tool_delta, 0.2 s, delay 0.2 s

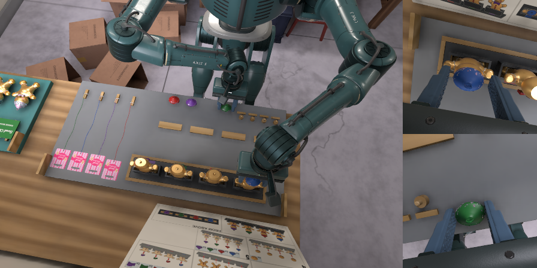R 96 714 377, -2 98 -17, -99 0 16, 41. L 145 602 92, 1 99 -17, -98 4 18, 54. Base. Camera 746, 0 94 35, 100 -1 0

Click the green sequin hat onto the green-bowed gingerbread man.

R500500500500500500490 L496495472
